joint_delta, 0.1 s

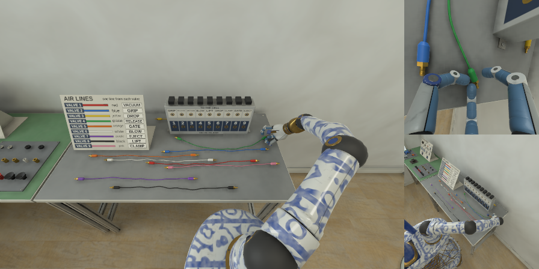R joints 50 69 36 65 -3 46 -20, 653 -226 863, 36 37 -86, 92 -32 25, 20, tips 0 -12 133, 26 15 144, -10 6 132. Torso joints 572. Base. Head 0 48. Camera 19 150 1595, 67 0 -74, 0 -100 0

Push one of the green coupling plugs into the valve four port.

R502467503505507524512507t500491500i492496489m492505501 B500500500 E500500
